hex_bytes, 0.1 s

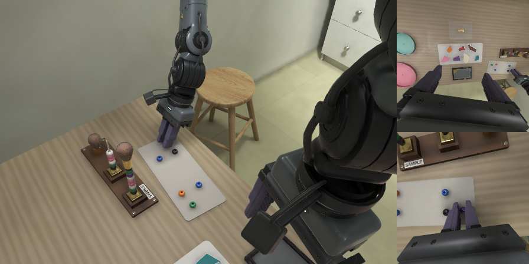R -90 738 690, -32 91 -25, -62 0 78, 16. L 96 384 197, -17 98 5, -44 -12 89, 94. Base. Camera 759, 0 71 70, 100 0 0

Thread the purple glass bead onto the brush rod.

85480377D800800800DCC800800800800800800000800800800
